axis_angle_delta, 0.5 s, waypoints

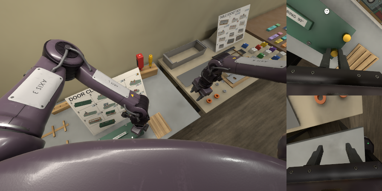R 495 -341 121, 0 0 -100, -93 -37 0, 58. L 291 15 75, 0 0 -100, 87 -49 0, 18. Base. Head 0 60. Camera 124 -3 769, 49 0 -87, 0 -100 0

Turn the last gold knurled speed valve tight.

right position: 0.0 0.0 0.0
left position: 0.0 0.1 0.1; rotation: 0.01 0.01 -1.00 20.3; gripper: 0.0
base: 0.0 0.0 0.0
head: 0.0 -0.1
